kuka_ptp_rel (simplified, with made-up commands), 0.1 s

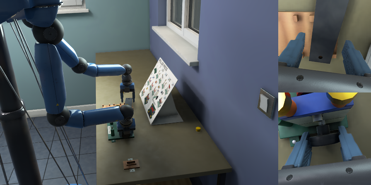R joints 3 -9 94 29 -78 101, 409 -128 46, 16 47 -87, 95 -33 0, 49. L joints 1 28 52 0 -80 -121, 592 229 55, 0 0 -100, 87 -49 0, 69. Torso joints 786. Base. Camera -76 -1279 868, 41 81 -42, 89 -46 -3

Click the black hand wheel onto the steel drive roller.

R: PTP_REL {A1 -1.06, A2 0.19, A3 -0.27, A4 -0.19, A5 0.55, A6 0.93}
R: GRIP(39.4)
L: PTP_REL {A1 0.14, A2 0.14, A3 -0.34, A4 0.08, A5 0.17, A6 -0.15}
SET_base({forward -0.2, left -0.4, turn_left -0.09})
